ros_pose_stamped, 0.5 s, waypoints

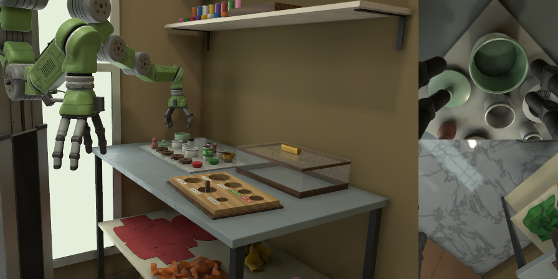R 323 -371 210, 0 0 -100, 0 100 0, 126, tips 18 -74 147, 18 74 147, -18 74 147, -18 -74 147. L 289 742 108, 6 8 -100, 99 -13 5, 79, tips 18 47 147, 18 -47 147, -18 -47 147, -18 47 147. Base. Camera 737 -1199 429, -15 97 -19, 99 16 3
right_pose: {position: {x: 0.3229, y: -0.3712, z: 0.2099}, orientation: {x: 0.000, y: -1.000, z: 0.000, w: 0.001}}
right_gripper: {position: 0.1261}
right_thumb: {thumb_x: 0.0184, thumb_y: -0.0738, thumb_z: 0.1467}
right_index: {index_x: 0.0184, index_y: 0.0736, index_z: 0.1467}
right_middle: {middle_x: -0.0184, middle_y: 0.0736, middle_z: 0.1467}
right_ring: {ring_x: -0.0184, ring_y: -0.0736, ring_z: 0.1467}
left_pose: {position: {x: 0.2895, y: 0.7417, z: 0.1084}, orientation: {x: -0.750, y: -0.660, z: -0.047, w: 0.008}}
left_gripper: {position: 0.0786}
left_thumb: {thumb_x: 0.0184, thumb_y: 0.0472, thumb_z: 0.1467}
left_index: {index_x: 0.0184, index_y: -0.0474, index_z: 0.1466}
left_middle: {middle_x: -0.0184, middle_y: -0.0474, middle_z: 0.1466}
left_ring: {ring_x: -0.0184, ring_y: 0.0474, ring_z: 0.1466}
base: {forward: 0.0000, left: 0.0000, turn_left: 0.000}

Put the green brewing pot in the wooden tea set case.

right_pose: {position: {x: 0.3231, y: -0.3717, z: 0.2096}, orientation: {x: 0.000, y: -1.000, z: 0.000, w: 0.000}}
left_pose: {position: {x: 0.3002, y: 0.7387, z: 0.1036}, orientation: {x: -0.752, y: -0.656, z: -0.069, w: 0.012}}
left_gripper: {position: 0.0793}
left_index: {index_x: 0.0184, index_y: -0.0473, index_z: 0.1464}
left_middle: {middle_x: -0.0184, middle_y: -0.0473, middle_z: 0.1464}
left_ring: {ring_x: -0.0184, ring_y: 0.0473, ring_z: 0.1464}
base: {forward: -0.0001, left: 0.0000, turn_left: 0.000}
